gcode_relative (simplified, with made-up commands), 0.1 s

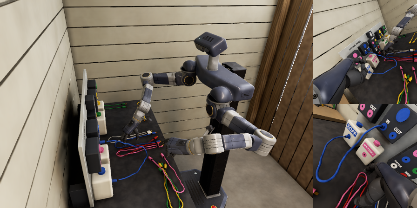R 536 19 98, -1 4 -100, 93 37 1, 79, tips 15 -1 125, 23 93 125, 6 92 125, -10 40 66, -21 39 60. L 409 425 335, 13 -32 -94, -75 58 -30, 0, tips 32 -78 94, 29 -110 121, 5 -40 64, -10 -38 58, -22 -38 54. Base. Camera 669 1105 1014, -23 -83 -51, -97 25 2

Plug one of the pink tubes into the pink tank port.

T1 G91 G1 X-17.2 Y-0.8 Z-2.0 A0.4 B-0.1 C3.9 S65.4
T1 M100 (thumb) 0.0 2.2 -0.1
T1 M100 (index) 0.0 -3.9 -0.1
T1 M100 (middle) 0.0 -1.0 0.0
